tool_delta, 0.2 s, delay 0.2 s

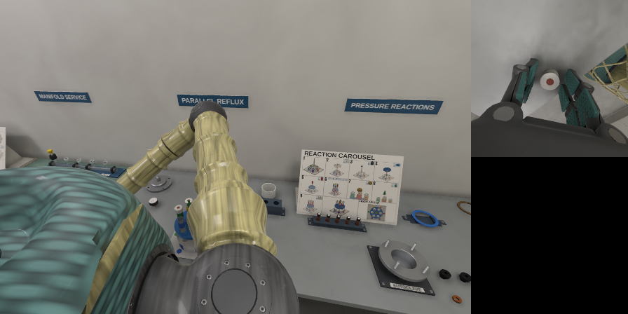R -478 768 549, 0 100 0, 32 -1 -95, 48. Base. Camera 789, -2 54 84, 100 4 0

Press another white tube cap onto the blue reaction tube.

R500501499500500500468 B500500500
